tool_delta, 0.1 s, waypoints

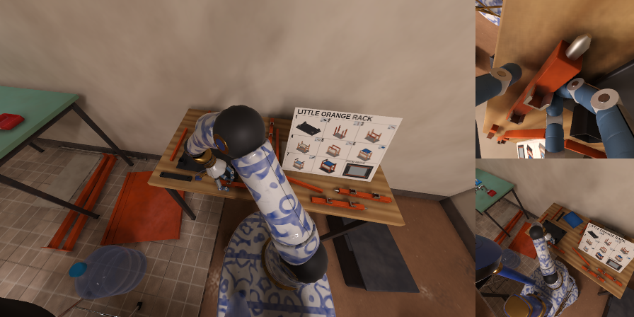R -42 665 354, 46 89 -7, 15 0 99, 25, tips 0 -45 147, 7 4 147, -7 4 147. Base. Camera 1444, 0 81 59, 100 0 0

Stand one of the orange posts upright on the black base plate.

R500499500501500501481t500505500i497498500m503498500 B500500500
